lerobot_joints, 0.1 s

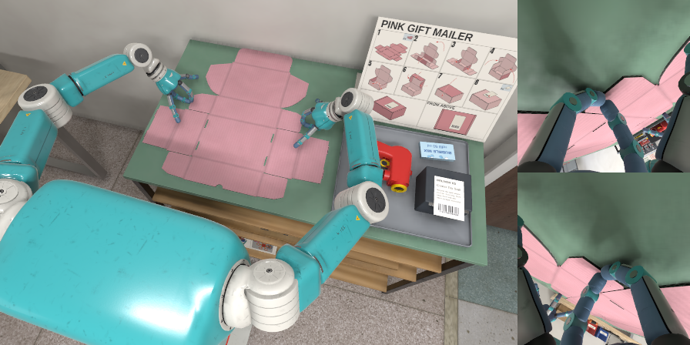R joints 59 41 -38 56 -86 78 23, 609 -237 833, 9 59 -80, -99 14 -1, 126, tips 0 -94 110, 6 0 122, 0 92 111, -5 0 122. L joints 70 42 -63 62 -70 67 26, 593 159 834, 3 -58 -81, 100 5 0, 126, tips 0 95 109, 7 0 123, 0 -92 111, -4 0 121. Torso joints 379. Base. Camera -16 -289 1723, 42 15 -90, 29 -96 -2
{"right_j1.pos": 58.9, "right_j2.pos": 41.0, "right_j3.pos": -37.6, "right_j4.pos": 56.4, "right_j5.pos": -86.0, "right_j6.pos": 78.4, "right_j7.pos": 22.5, "right_grip.pos": 100, "right_thumb_x.pos": 0.0, "right_thumb_y.pos": -94.4, "right_thumb_z.pos": 109.7, "right_index_x.pos": 5.5, "right_index_y.pos": 0.0, "right_index_z.pos": 121.9, "right_middle_x.pos": 0.0, "right_middle_y.pos": 92.4, "right_middle_z.pos": 111.4, "right_ring_x.pos": -5.0, "right_ring_y.pos": 0.0, "right_ring_z.pos": 121.6, "left_j1.pos": 69.5, "left_j2.pos": 42.2, "left_j3.pos": -62.8, "left_j4.pos": 61.7, "left_j5.pos": -70.1, "left_j6.pos": 66.5, "left_j7.pos": 25.9, "left_grip.pos": 100, "left_thumb_x.pos": 0.0, "left_thumb_y.pos": 95.0, "left_thumb_z.pos": 109.3, "left_index_x.pos": 7.0, "left_index_y.pos": 0.0, "left_index_z.pos": 122.5, "left_middle_x.pos": 0.0, "left_middle_y.pos": -92.4, "left_middle_z.pos": 111.1, "left_ring_x.pos": -4.2, "left_ring_y.pos": 0.0, "left_ring_z.pos": 121.2, "t1.pos": 378.5, "forward.pos": 0.0, "left.pos": 0.0, "turn_left.pos": 0.0}

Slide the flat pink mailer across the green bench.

{"right_j1.pos": 58.8, "right_j2.pos": 40.6, "right_j3.pos": -37.8, "right_j4.pos": 55.8, "right_j5.pos": -86.1, "right_j6.pos": 78.2, "right_j7.pos": 22.1, "right_grip.pos": 100, "right_thumb_x.pos": 0.0, "right_thumb_y.pos": -94.4, "right_thumb_z.pos": 109.6, "right_index_x.pos": 14.1, "right_index_y.pos": 0.0, "right_index_z.pos": 125.7, "right_middle_x.pos": 0.0, "right_middle_y.pos": 92.7, "right_middle_z.pos": 111.2, "right_ring_x.pos": -4.0, "right_ring_y.pos": 0.0, "right_ring_z.pos": 121.0, "left_j1.pos": 69.5, "left_j2.pos": 41.7, "left_j3.pos": -62.9, "left_j4.pos": 61.2, "left_j5.pos": -70.1, "left_j6.pos": 66.5, "left_j7.pos": 25.7, "left_grip.pos": 100, "left_thumb_x.pos": 0.0, "left_thumb_y.pos": 95.0, "left_thumb_z.pos": 109.3, "left_index_x.pos": 11.5, "left_index_y.pos": 0.0, "left_index_z.pos": 124.2, "left_middle_x.pos": 0.0, "left_middle_y.pos": -92.7, "left_middle_z.pos": 111.6, "left_ring_x.pos": -3.5, "left_ring_y.pos": 0.0, "left_ring_z.pos": 120.9, "t1.pos": 378.3, "forward.pos": 0.0, "left.pos": 0.0, "turn_left.pos": 0.0}
